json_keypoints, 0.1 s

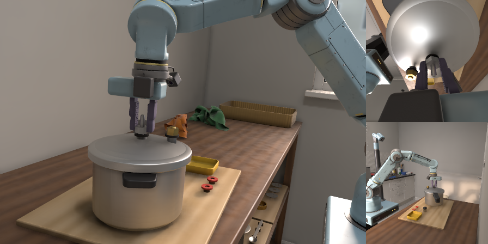R 529 319 192, 0 0 -100, 98 18 0, 22. Camera 220 852 335, 40 -89 -21, -90 -42 8
{"arm": {"points": [529.6, 318.9, 311.7, 508.9, 315.2, 191.7, 550.0, 322.9, 191.6]}}

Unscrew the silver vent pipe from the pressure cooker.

{"arm": {"points": [530.8, 315.5, 310.7, 523.6, 309.6, 190.6, 539.8, 321.6, 190.7]}}
